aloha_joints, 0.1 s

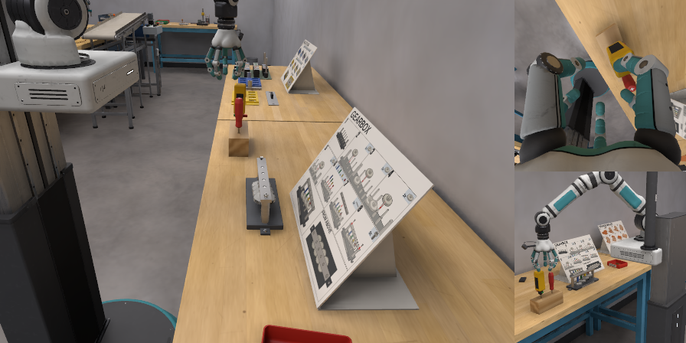R joints -56 37 90 0 52 137, 388 492 1122, 0 0 -100, 16 -99 0, 76, tips 0 -48 147, 43 -14 146, 26 36 146, -27 37 146, -43 -14 146. Torso joints 866. Base. Camera 481 -791 1372, 2 90 -44, 100 -1 3
[-0.981, 0.649, 1.578, -0.003, 0.915, 2.398, 0.48, 0.000, -0.048, 0.147, 0.043, -0.014, 0.146, 0.026, 0.036, 0.146, -0.027, 0.037, 0.146, -0.043, -0.014, 0.146, 0.866, 0.000, 0.000, 0.000]

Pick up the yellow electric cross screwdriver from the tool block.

[-0.939, 0.701, 1.509, -0.004, 0.929, 2.447, 0.47, 0.000, -0.047, 0.147, 0.043, -0.014, 0.147, 0.027, 0.037, 0.147, -0.027, 0.037, 0.147, -0.044, -0.014, 0.147, 0.866, 0.000, 0.000, 0.000]
